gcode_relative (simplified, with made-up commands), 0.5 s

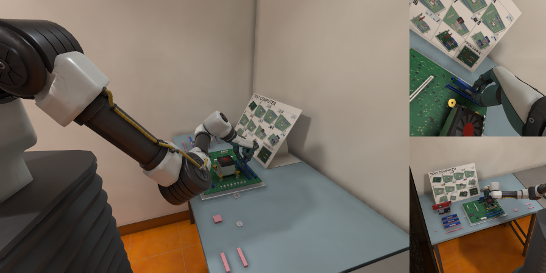R 418 -564 84, 2 -6 -100, 28 -96 7, 2, tips 15 38 125, 23 55 125, 5 54 125, -10 43 56, -22 42 51. Base. Camera -283 -444 510, 91 5 -41, 3 -100 -6

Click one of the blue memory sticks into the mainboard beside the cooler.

G91 G1 X1.8 Y0.7 Z-8.6 A-0.4 B0.7 C2.4 S0.0
